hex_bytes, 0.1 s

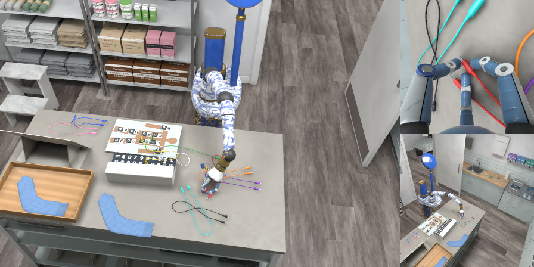R 54 1781 1084, -51 72 -46, 54 69 48, 20, tips 0 -20 147, 16 5 145, -16 6 145. Base. Camera 1796, 1 76 65, 100 -1 0

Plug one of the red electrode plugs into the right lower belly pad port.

804805805800800800D468008008008008008007F58167FF800800800
